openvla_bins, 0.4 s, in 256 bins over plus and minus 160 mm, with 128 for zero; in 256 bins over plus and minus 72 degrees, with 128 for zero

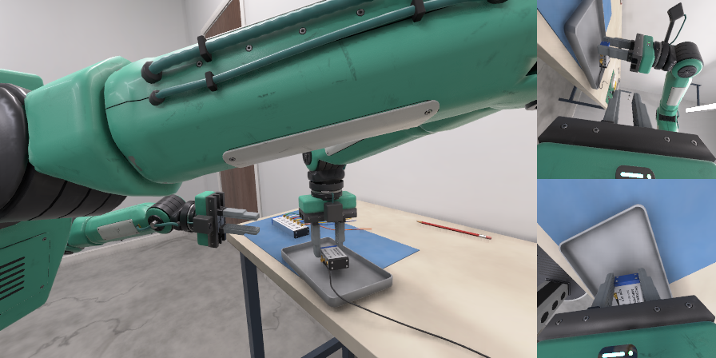R 130 152 556, 7 98 18, 99 -9 12, 39. L -32 91 526, 95 6 -29, 0 -98 -20, 20. Camera 300, -8 -98 -18

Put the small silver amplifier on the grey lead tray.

127 131 131 128 125 128 1 128 128 128 128 128 128 46
